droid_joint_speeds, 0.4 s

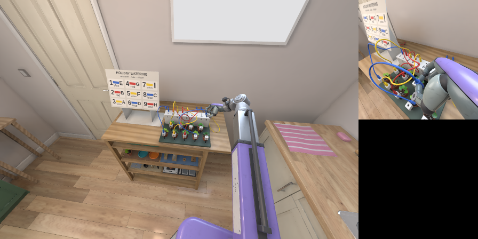R joints -4 100 151 46 -85 -7, 671 222 1154, -45 53 -71, 85 51 -15, 0, tips 17 40 103, 19 61 104, 7 33 70, -8 29 63, -17 31 56. Torso joints 700. Base. Head 18 43. Camera 35 198 1686, 70 23 -68, 31 -95 0

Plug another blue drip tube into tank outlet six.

[-0.10, -0.16, 0.161, 0.05, 0.17, -0.01, 1.00, 0.000, 0.000, 0.000, 0.000, 0.000, 0.000, 0.000, 0.000, 0.000, 0.000, 0.000, 0.000, 0.000, 0.000, 0.000, 0.000, 0.000, 0.000, 0.000, 0.00, 0.00]
